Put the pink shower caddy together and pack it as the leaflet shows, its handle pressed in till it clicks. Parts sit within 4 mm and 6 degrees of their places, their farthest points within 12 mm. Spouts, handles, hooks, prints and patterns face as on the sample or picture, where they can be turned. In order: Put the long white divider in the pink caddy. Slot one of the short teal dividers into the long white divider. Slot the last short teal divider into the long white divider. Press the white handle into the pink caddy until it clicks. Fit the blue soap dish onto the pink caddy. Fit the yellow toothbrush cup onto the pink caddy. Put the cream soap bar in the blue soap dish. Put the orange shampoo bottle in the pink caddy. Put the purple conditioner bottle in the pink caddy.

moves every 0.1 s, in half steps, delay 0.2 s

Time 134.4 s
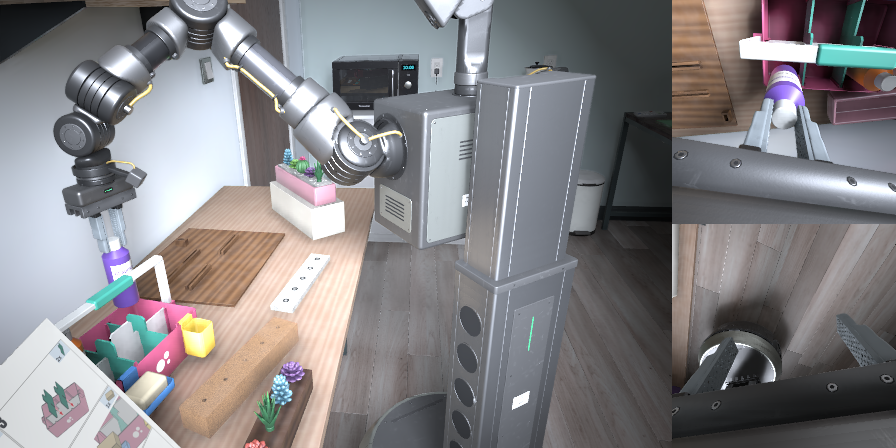C523 R608643647500600500589500545110e658554620 L393596452499600500453500412025e436496491

L504566498e472534497
L502562500e472534493
L502554500e476530495
L502542500e480526497
L500530500e486520497
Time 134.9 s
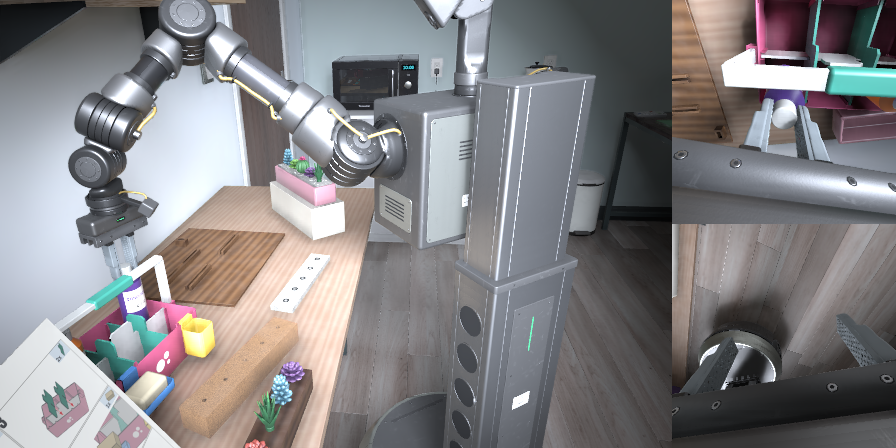C523 R608643647500600500589500545110e658554619 L395611452500600500452500412025e430504490

L500520500e490512498
L502514500e492510500
L502508500e496506500
Le500502500
hold
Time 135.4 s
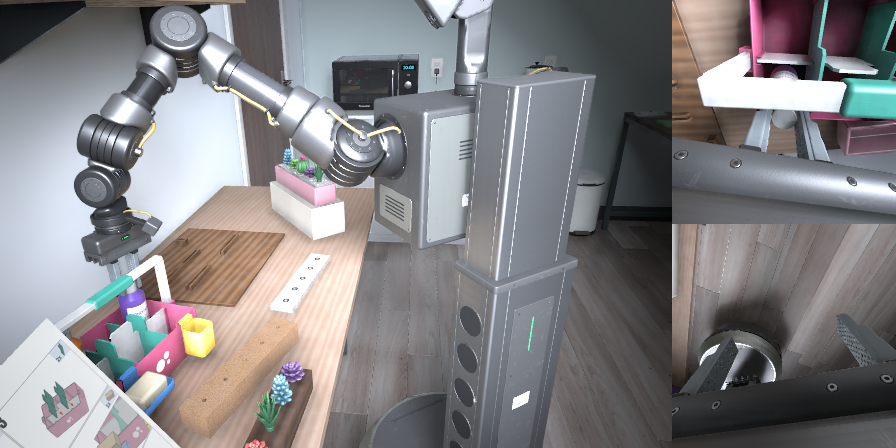C523 R608643647500600500589500545110e658554620 L395618452500600500452500412025e427508490

hold
L500502500500500500523
hold
hold
hold
hold
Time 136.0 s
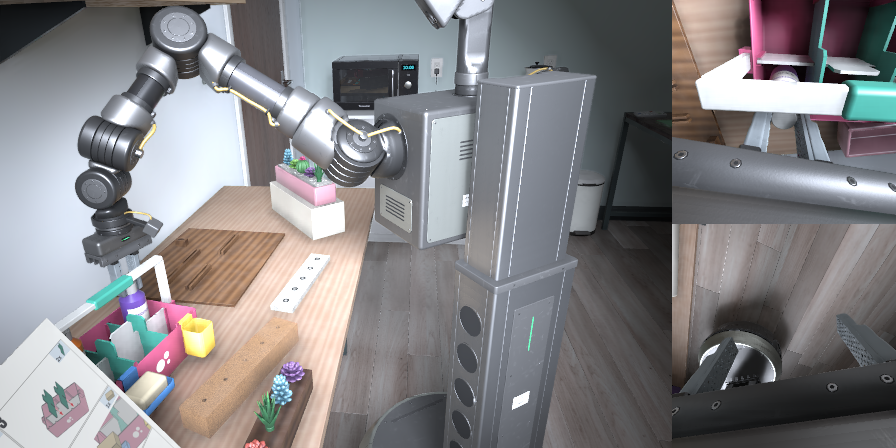C523 R608643647500600500589500545110e658554619 L395618452500600500452500412033e427508490

hold
hold
hold
L500484500
L500466500
L500434500
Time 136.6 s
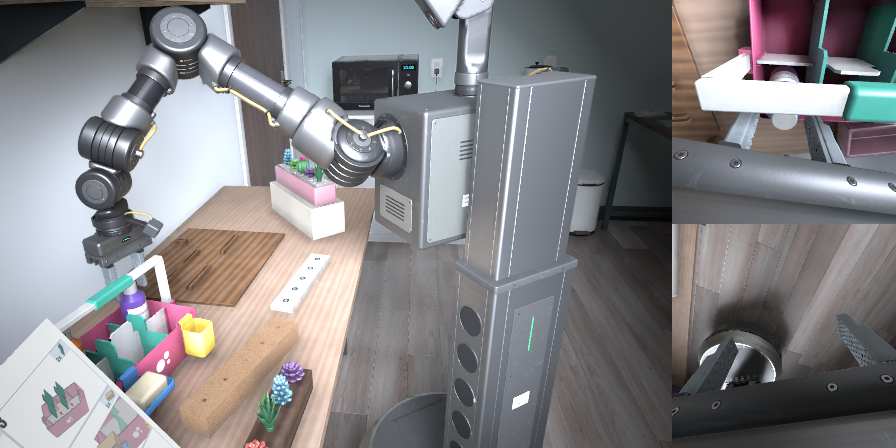C523 R608643647500600500589500545110e658554619 L395617452500600500452500412048e427508490

L506412506
L515408529
L529422557
L542454584
L549482602
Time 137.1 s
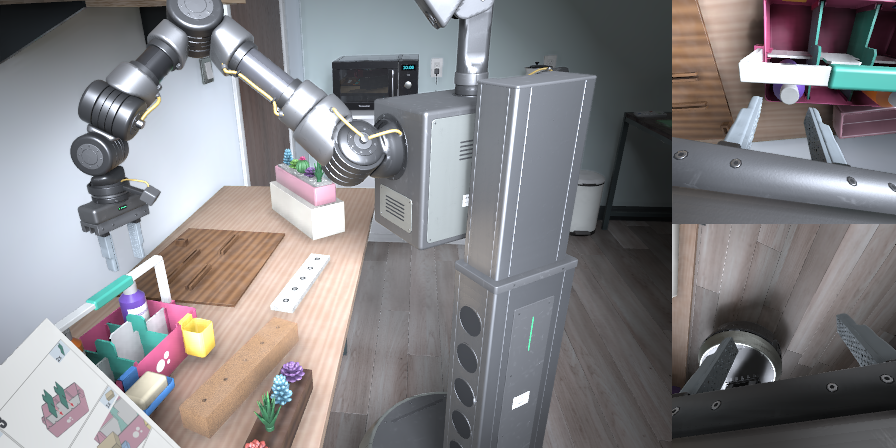C523 R608642647500600500589500545110e658554619 L399598459499600500452500412048e438496495

L553506609
L551514606
L548518594e547498568
L540518580
L529514557
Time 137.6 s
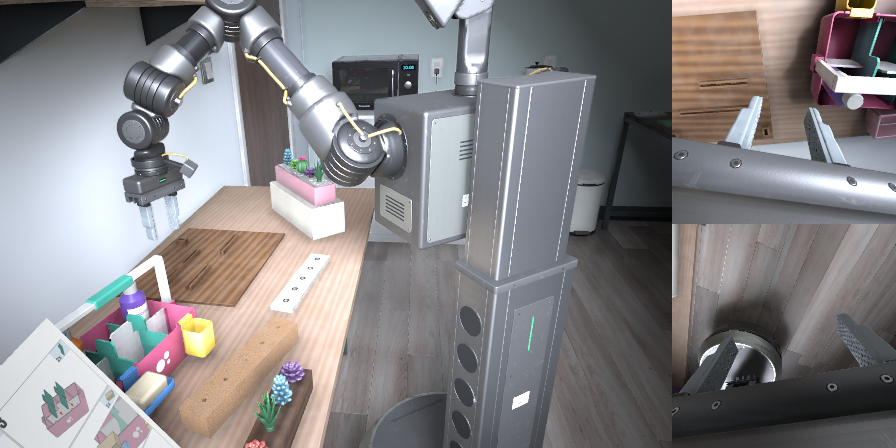C523 R608643647500600500589500545110e658554619 L410599481500600500452500412048e451493515

L518512537
L509506518
hold
hold
hold
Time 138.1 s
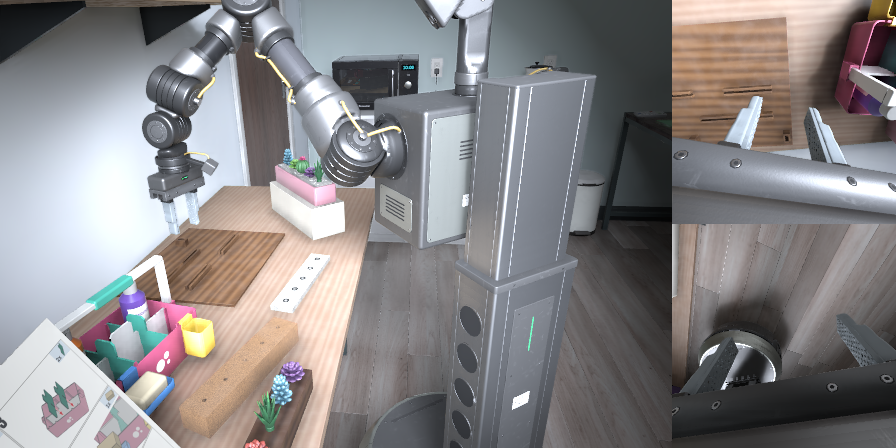C523 R608643647500600500589500545110e658554620 L414602490500600500452500412048e455494521

hold
hold
hold
hold
hold
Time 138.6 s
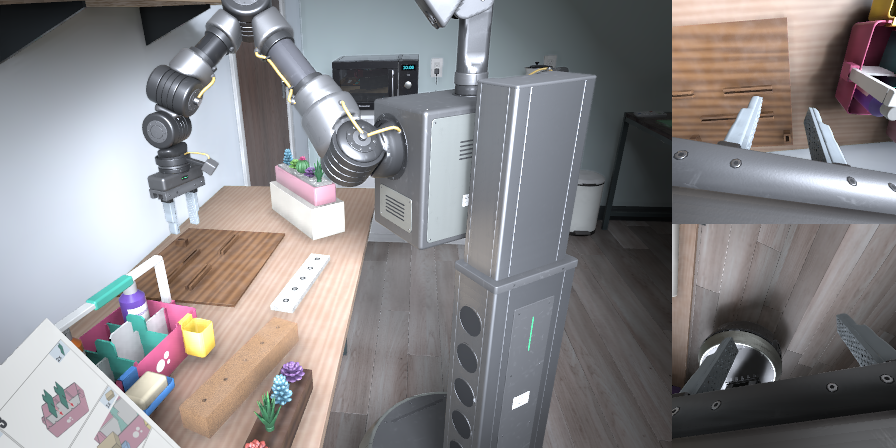C523 R608643647500600500589500545110e658554619 L414602490500600500452500412048e455494521

hold
hold
hold
hold
hold
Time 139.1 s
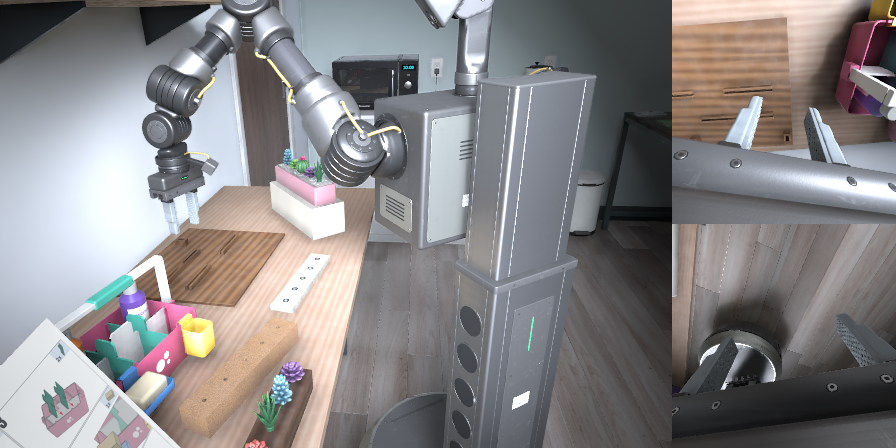C523 R608643647500600500589500545110e658554619 L414602490500600500452500412048e455494521

done
